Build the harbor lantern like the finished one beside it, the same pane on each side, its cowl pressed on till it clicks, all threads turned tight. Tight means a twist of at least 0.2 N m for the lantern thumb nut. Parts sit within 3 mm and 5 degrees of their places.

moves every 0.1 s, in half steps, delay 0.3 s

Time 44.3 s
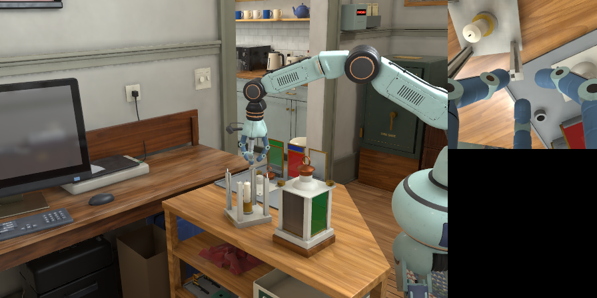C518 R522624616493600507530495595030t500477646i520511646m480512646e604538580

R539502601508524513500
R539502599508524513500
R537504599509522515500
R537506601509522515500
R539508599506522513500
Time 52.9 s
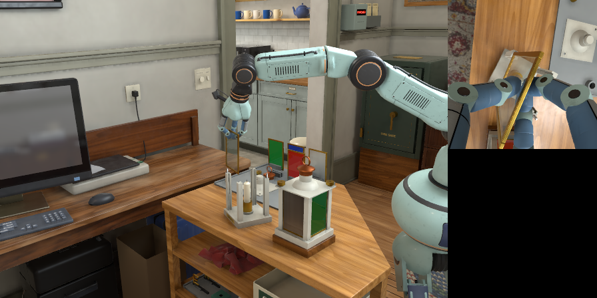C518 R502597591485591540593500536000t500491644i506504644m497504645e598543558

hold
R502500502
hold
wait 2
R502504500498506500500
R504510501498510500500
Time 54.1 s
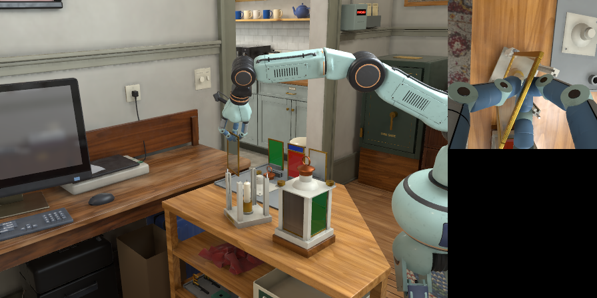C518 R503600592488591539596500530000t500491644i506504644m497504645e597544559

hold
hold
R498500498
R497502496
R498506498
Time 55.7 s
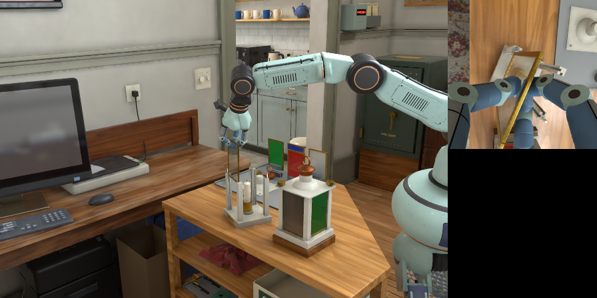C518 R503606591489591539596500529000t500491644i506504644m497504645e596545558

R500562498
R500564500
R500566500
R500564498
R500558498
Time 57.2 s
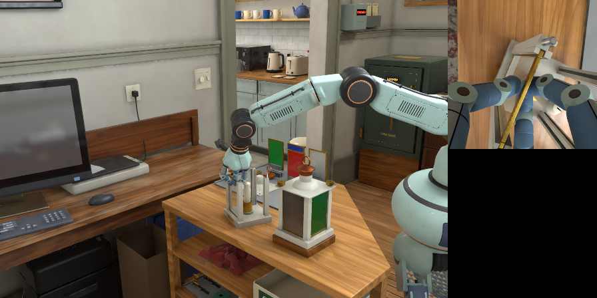C518 R502638591489591539596500529001t500489645i507504645m496505646e592554557

Rt500492501i507504501m489504500
Rt500497502m490503501
R500498500t500500501i504502501m495502501
R500484500i502501501
R500468502t500496500i505503501m497502500
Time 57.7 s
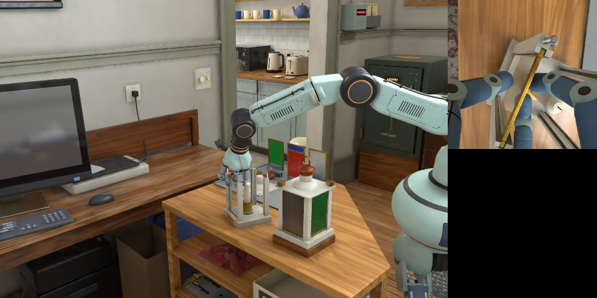C518 R503638591489591539596500529021t500480646i514509646m485509646e592554557

R503458506m497502500
R510456513500498500500
R525460530500496500500
R545468551500494500500
R560476569500490498500
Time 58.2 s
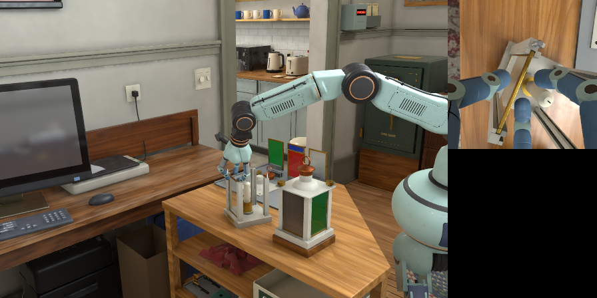C518 R503630592488591539596500529030t500477647i520512647m481511646e594550558

R568484578500488498500
R570490582500488500500
R571494584500488500500
R571496584500488500500
R568498582500486500500
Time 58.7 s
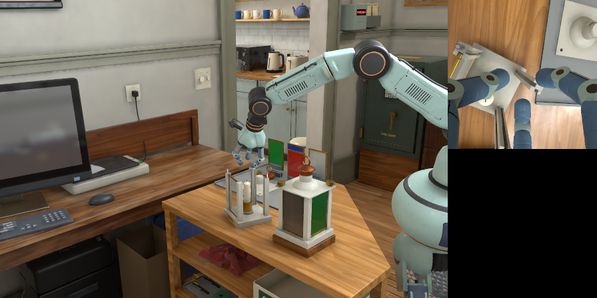C518 R519624610485591538593500538031t500477647i520512647m480512646e605533565

R571500584500486500500
R570502582500486498500
R571504584502486500500
R571506584502486500500
R571506584500486500500
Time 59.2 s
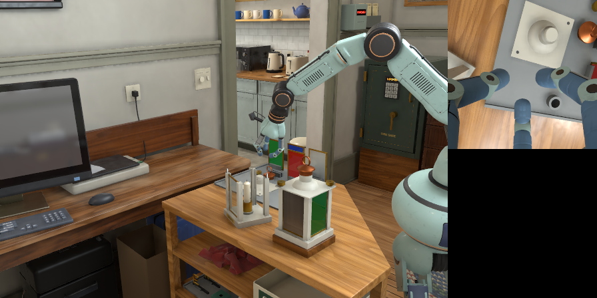C518 R538624633480591535587500550031t500477647i520512647m480512646e616523575

R571508584500486500500
R569510584502488500500
R568512582502490500500
R565514574502490500500
R555514566502492500500
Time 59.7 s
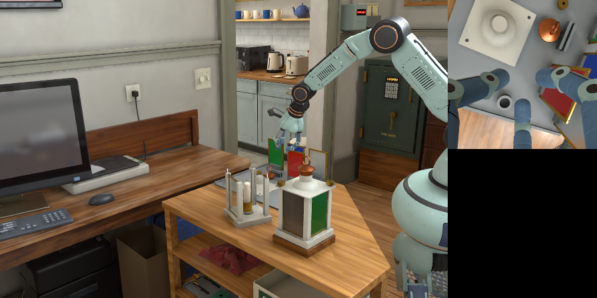C518 R556626655475591533580500560031t500477647i520512647m480512646e625519587

R538514546502494500500
R523514529
R512510512
hold
R500500500
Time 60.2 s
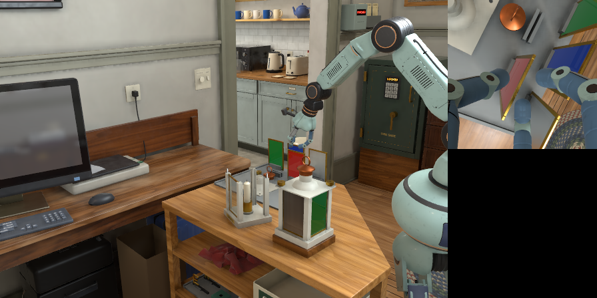C518 R569630671472591532576500566031t500477647i520512647m480512646e630520597

hold
R498502500
R498512500
R498526500500498500500
R498536500
R498540498
R498536498
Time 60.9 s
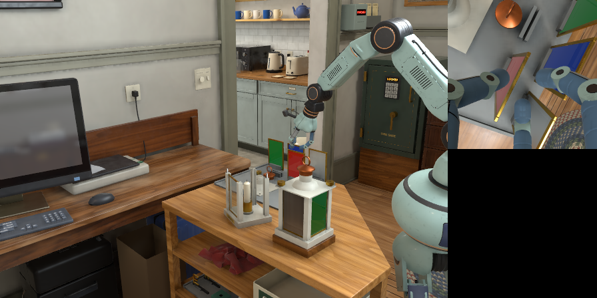C518 R569632671472591532576500566031t500477647i520512647m480512646e629522598

R500530500
R500518500
hold
hold
hold
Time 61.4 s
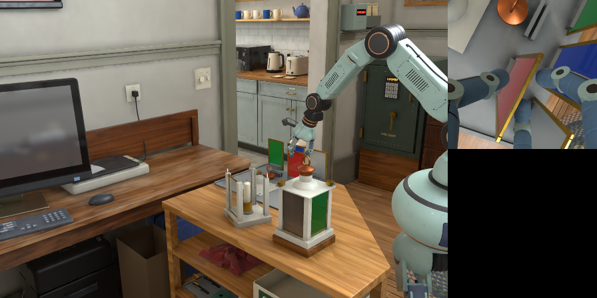C518 R569641671472591532575500566031t500477647i520512647m480512646e626526601

Rt500505500i495497500m504498500
hold
Rt500505500i495497500m504497500
Rt500505500i495497500m504497500
Rt500505500i495497500m504497500
Rt500505500i495497500m504498500
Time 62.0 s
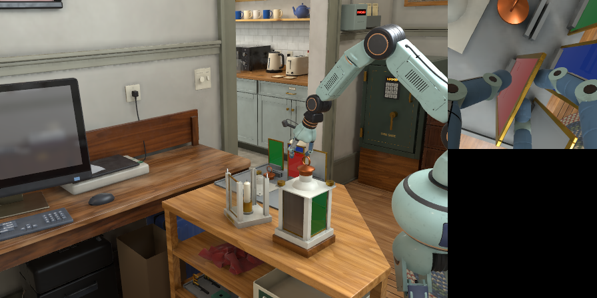C518 R569641671472591532575500566024t500480647i517510647m482510647e626526601

Rt500505500i495497499m504498500
Rt500505500i495497499m504498500
Rt500503500i495497500m504497500
Rt500499500i500499500m505497500
Rt500499499m505497499
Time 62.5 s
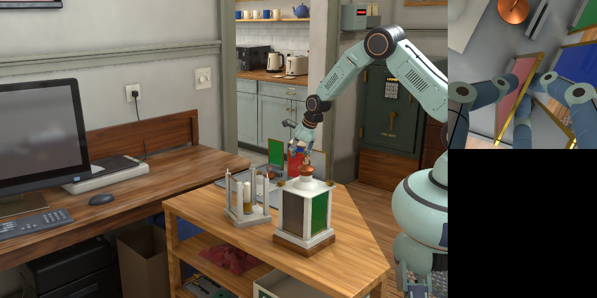C518 R569641671472591532575500566010t500488647i511506647m488507647e626526601

Rm506496499
Rt500511495i488493493m511493493
Rt500527484i469482474m528483474
Rt500538470i458476452m539477451
Rt500540465i458475444m541475444
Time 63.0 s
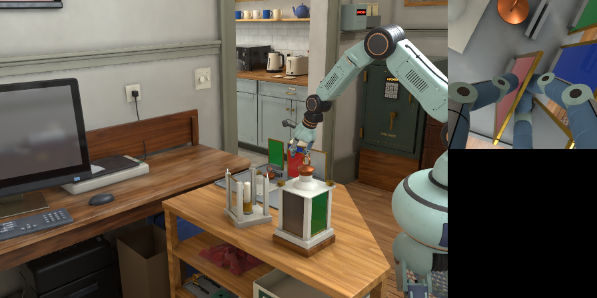C518 R569641671472591532575500566005t500487647i509505647m494504647e626526601

Ri458475446m540475446
Ri459475446
Rt500538467
hold
hold
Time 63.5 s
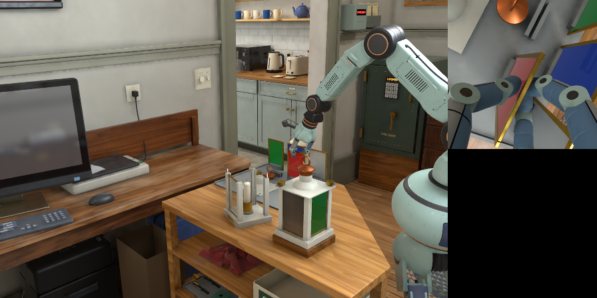C518 R569642671472591532575500566000t500491645i505504645m496504645e626526601

hold
hold
R500498498
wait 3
R498482500
R498466500
R500452498
R497444494498498500500
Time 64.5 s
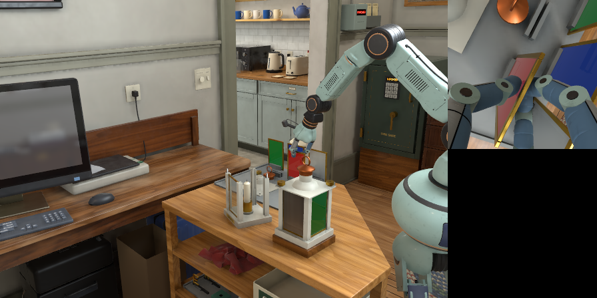C518 R569641671472591532575499566000t500491645i505504645m496504645e627525600

R489440482498490498500
R480438465497484496500
R467436447497478496500
R458438432497474494500
R455446422497470494500
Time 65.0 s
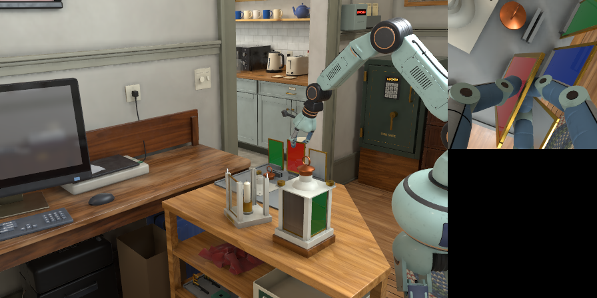C518 R568629669472591531573500568000t500491645i505504645m496504645e630520596

R452452421497468496500
R452456421497466496500
R450458419495464497500
R449460415496462499500
R449464415496460499500
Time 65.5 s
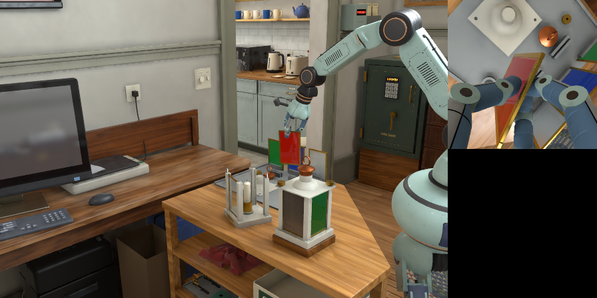C518 R556612648469593521551498586000t500491645i505504645m496504645e632513583

R449466415498460500500
R449468415498462500500
R449470413496462503500
R447472413497462505500
R447474411499464504500
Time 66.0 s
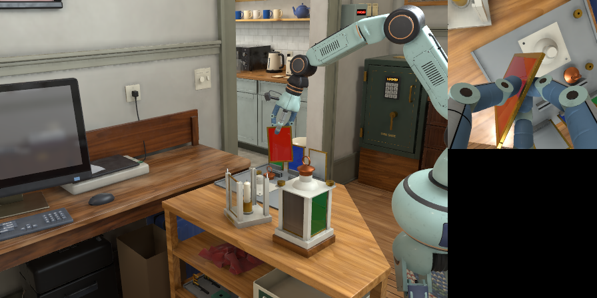C518 R543603627466594508521499598000t500491645i505504645m496504645e631512576

R447478411499464504500
R447482411499466504500
R447486413499470506500
R452492419497476507500
R460502432499482504500
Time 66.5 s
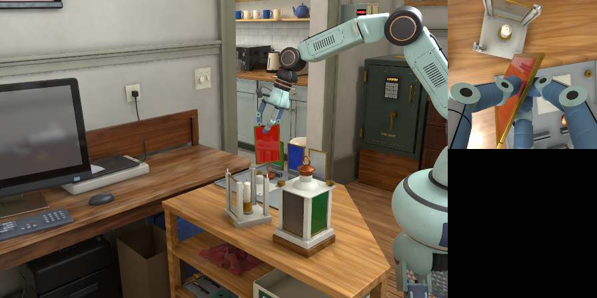C518 R528595601463592493483500599000t500491645i505504645m496504645e626514568

R472512452499486504500
R483518472499492504500
R494512491500496502500
hold
hold
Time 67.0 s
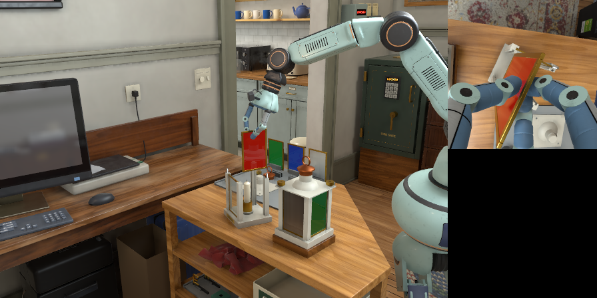C518 R517596583461591485465500594000t500491645i505504645m496504645e621517564

R500500500498500500500
hold
R500504502500502500500
R501512504502504500500
R501520504500504500500
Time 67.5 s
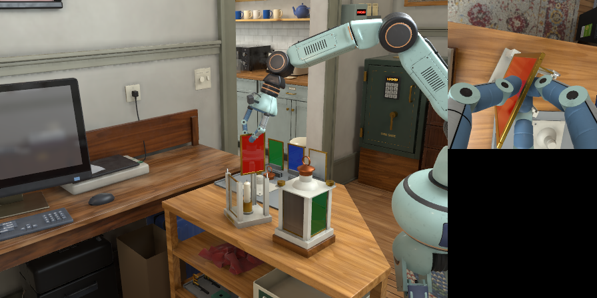C518 R517597582460591485464500593000t500491645i505504645m496504645e621517564

R500522502500504500500
R500516502
hold
R500500500
hold
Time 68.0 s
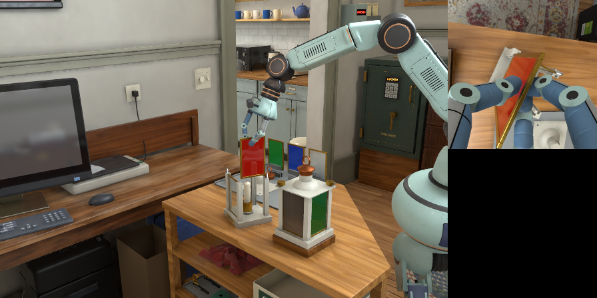C518 R517601583460591486467500594000t500491645i505504645m496504645e620518564

hold
R500500500
R500502500
R500506500
R500508500
R500512500
R502514500
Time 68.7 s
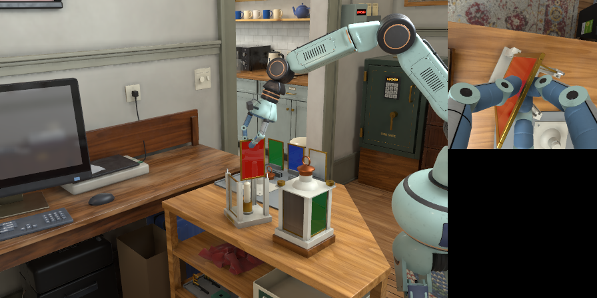C518 R516602583460591486467500594000t500491645i505504645m496504645e620518564

R502510500
hold
hold
R500512500
R500528500
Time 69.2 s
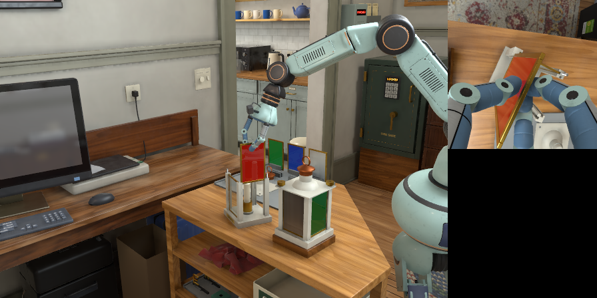C518 R517605583460591486467500594000t500491645i505504645m496504645e619519564

R500544500
R500556500
R502562500
R500564498
R500566498
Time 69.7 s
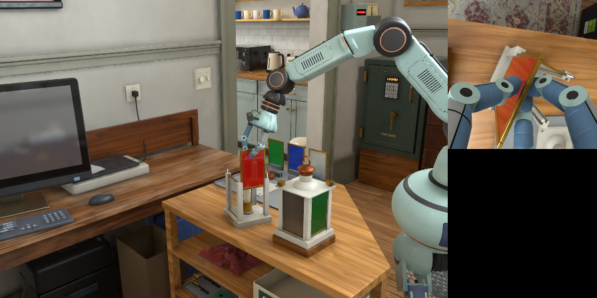C518 R517614583460591486467500594000t500491645i505504645m496504645e616521565

R500564500
R502558500
R502548500
R502534500
R500522500
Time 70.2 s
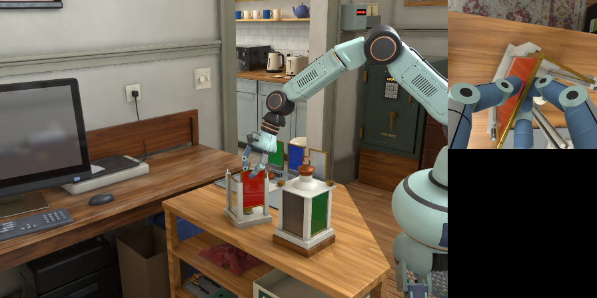C518 R516630582460591486467500594000t500491645i505504645m496504645e611526566

R500516500
R500514500t500530477i465479462m534479462
Rt500511494i485491490m514491490
R502502500t500499500i501500500m499500500
Rt500497500i502501500m498501500
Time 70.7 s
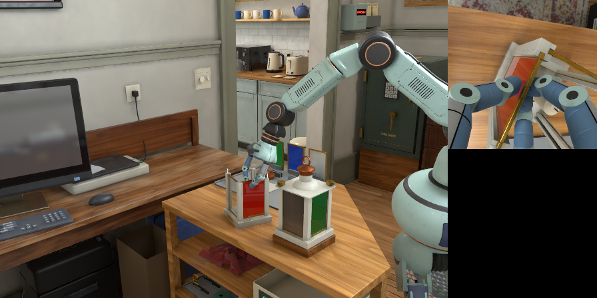C518 R516638582460591486467500594000t500491645i505504645m496504645e608530566

Rt500496500i504502500m496502500
Rt500491500i508503500m491504500
R500500498t500491500i509503500m490504500
Rt500496501i507503501m491503501
Rm496501501
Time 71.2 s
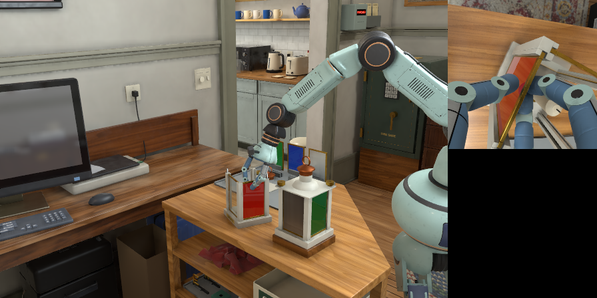C518 R517638582460591486467500594010t500485646i510507646m491508646e608530566

hold
R500498500i501500500
R500484500
R500468502t500496500i504502500m497501500
R501462504
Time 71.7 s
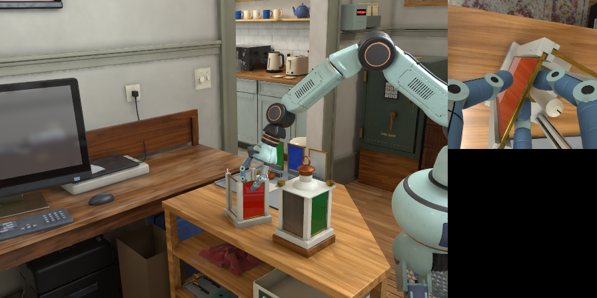C518 R517638582460591486467500594023t500481647i516510647m483510647e608530566

R502466510500502500500
R507472529500506500500
R515476552502510498500
R523478577502514498500
R528478595502520498500
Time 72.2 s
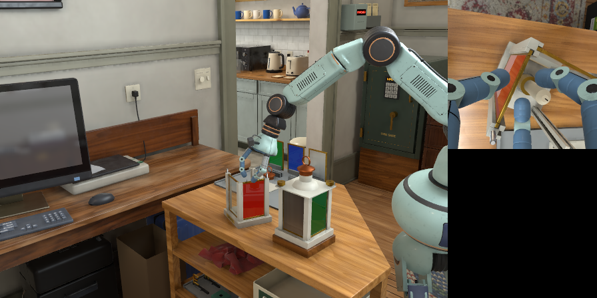C518 R517630584460591487468499595030t500477647i520512647m481511647e610527566

R529480601502524498500
R529482603504526497500
R529484605504528499500
R529486605504530499500
R529488603502530500500
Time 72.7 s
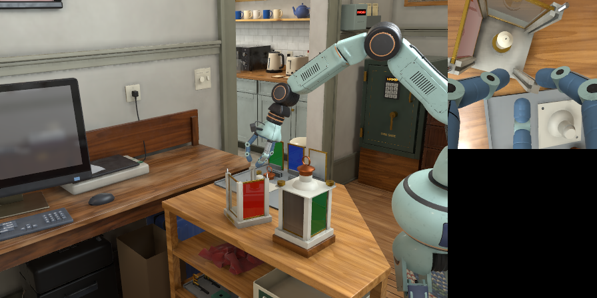C518 R524624610460592496487498599030t500477647i520512647m480511647e616523576

R529490603502530502500
R529490605504532501500
R531490604505534503500
R529494603505532503500
R529496603505532505500
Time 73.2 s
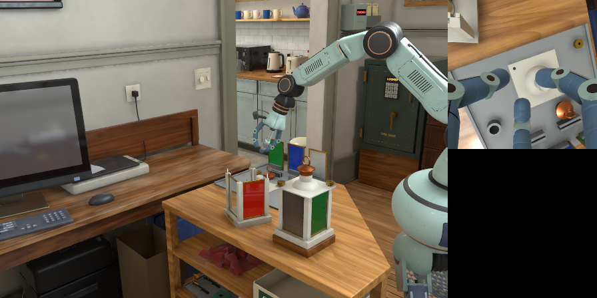C518 R533620639460591510516496599030t500477647i520512647m480511647e619524586

R530498607505532505500
R531500604505532507500
R530500607505532507500
R529504603503530508500
R529508603504528510500
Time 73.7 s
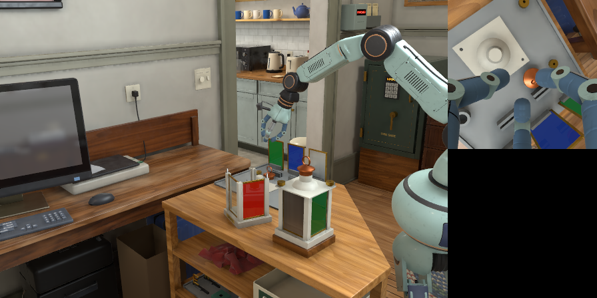C518 R541619668461589525545495589030t500477647i520512647m480511647e622527597

R529512603506526509500
R532518606506524509500
R529524601504522510500
R525530591503520508500
R521534578503516508500
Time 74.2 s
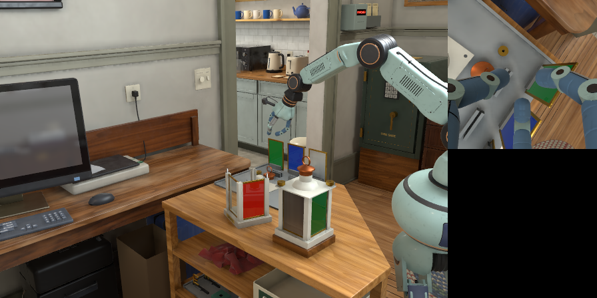C518 R549622697462585537566497575030t500477647i520512647m480511647e624536611

R515530552503510506500
R509524533503506504500
R505514515502504502500
hold
hold
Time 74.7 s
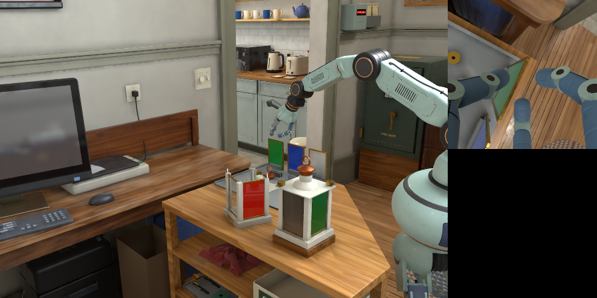C518 R554629714462582543575500566030t500477647i520512647m480511647e624546620

hold
R498512498
R497526496500498500500
R495538497
R497540496500498500500
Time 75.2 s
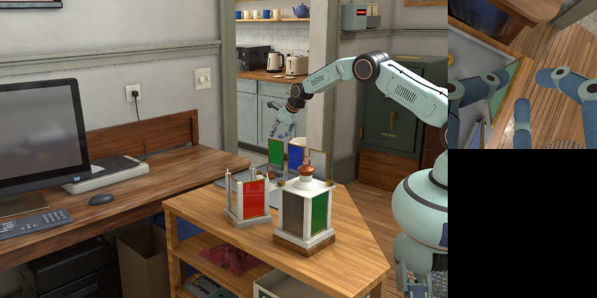C518 R554631715463582544576500565030t500477647i520512647m480511647e624548621

R500538498
R500528500
R500516500
R500506500
hold
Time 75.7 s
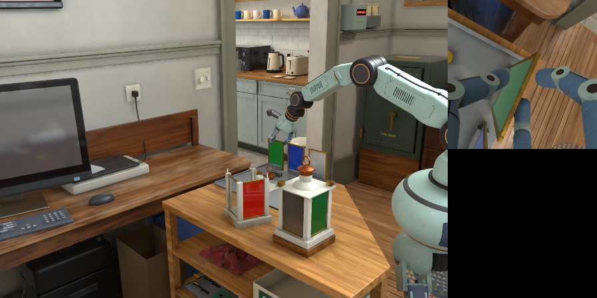C518 R554640715462582543575500566030t500477647i520512647m480511647e623553623

hold
Rt500505500i496497500m505497500
hold
Rt500505500i495497500m505497500
Rt500505500i495498500m506497500
Rt500505500i495498500m505497500
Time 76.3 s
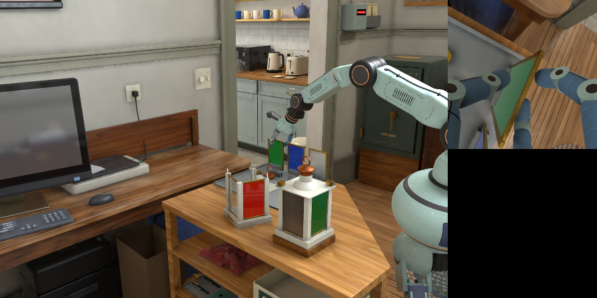C518 R554641715462582543575500566024t500481647i518510647m483509647e623553623

Rt500505500i495497500m506497500
Rt500505500i495497500m506497499
Rt500505500i495497500m506497499
Rt500500499i495497499m506496499
Rt500502499i498499499m502498499
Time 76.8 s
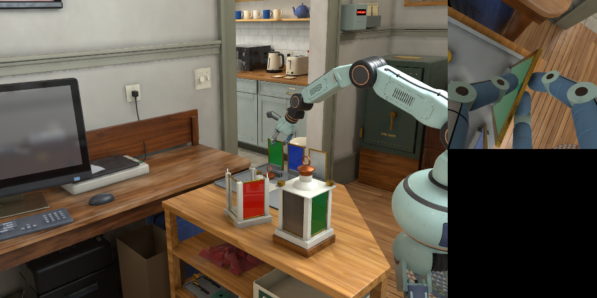C518 R554641715462582543575500566009t500487647i511506647m491506647e623553623

Rt500519489i480488485m520487484
Rt500534477i465479464m535478462
Rt500540464i458476446m542475443
Rt500539465m540475445
Rt500538466i460475448
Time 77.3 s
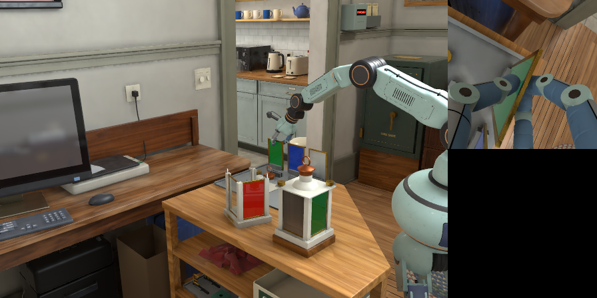C518 R554641715462582543575500566000t500490646i506504645m495504646e623553623

Rt500537467
hold
R500496498m540474446
R500482500
R500466500
R500452498
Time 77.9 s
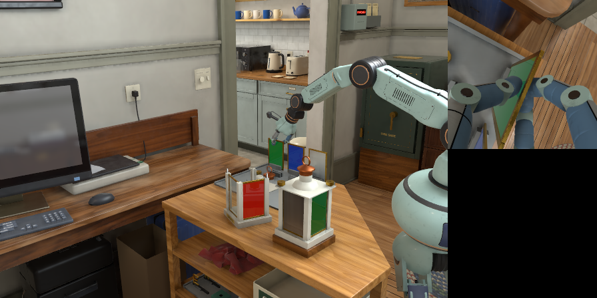C518 R554641715462582543575500566000t500492645i505505645m496505645e623553623

R499446494498496500500
R491440481498492498500
R483440460497486494500
R473444436497480494500
R467450420497476494500
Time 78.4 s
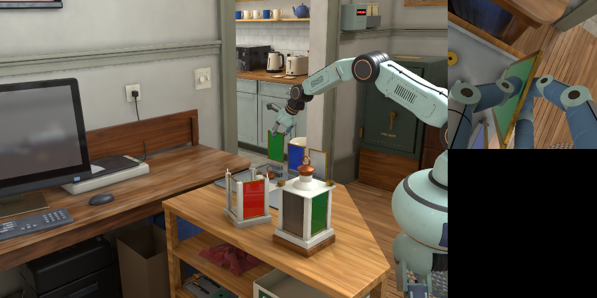C518 R553630714461582542574500567000t500492645i505505645m496505645e624548621

R463460413497474492500
R461466409495472493500
R460470407495470495500
R460472407495468495500
R460476405495466497500
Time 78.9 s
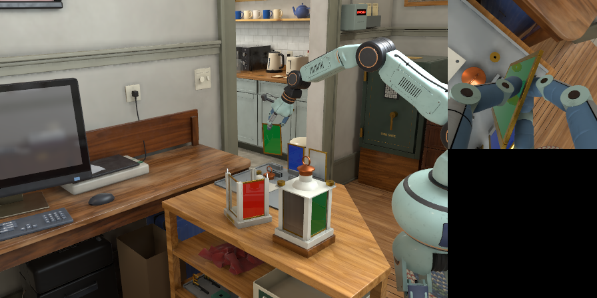C518 R545617694459585532558498581000t500492645i505505645m496505645e624537612

R460478405496464499500
R461480409496464499500
R460478407496464499500
R460482405496464501500
R460480405496464503500
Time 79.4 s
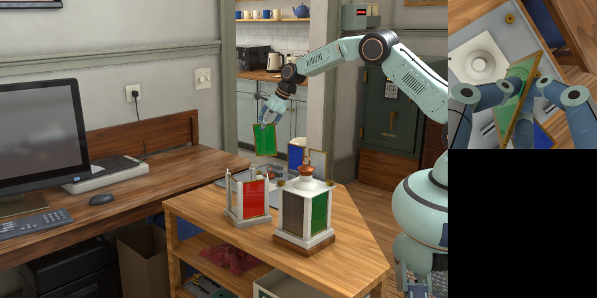C518 R534611668454587516531499595000t500492645i505505645m496505645e622530601

R460480405497464505500
R460480405499466504500
R460482407499468506500
R460482405497470507500
R460480405497472507500
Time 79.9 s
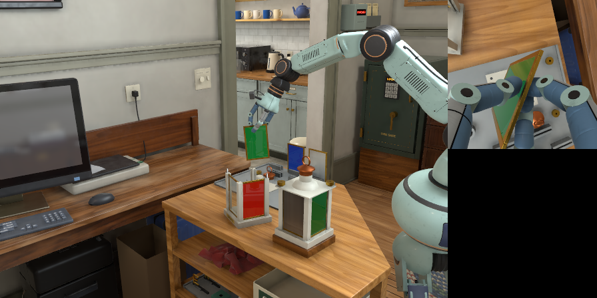C518 R523605642450587498498501600000t500492645i505505645m496505645e620526592

R460478407499472508500
R464478415499476508500
R470480428499482506500
R477484447499488504500
R484490466
